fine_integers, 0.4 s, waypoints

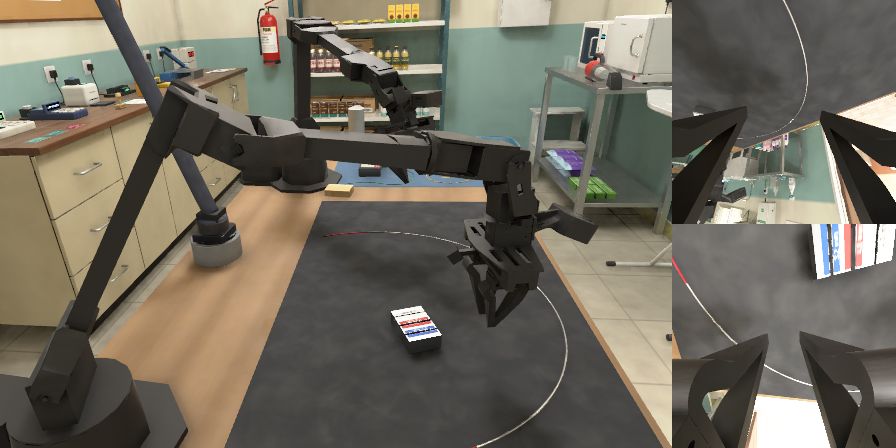R 516 -252 86, 1 -3 -100, -27 96 -3, 28. L 403 119 149, 38 -33 -86, 66 75 0, 66. Camera 439 -779 450, -21 89 -42, 98 21 -4
51617,-25206,8606,-4267,31049,-446,2818,40345,11932,14938,9305,24597,-2482,6600

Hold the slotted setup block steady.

56157,-27302,7606,-12513,28639,197,2818,40481,1735,12938,11143,22386,-3835,6600
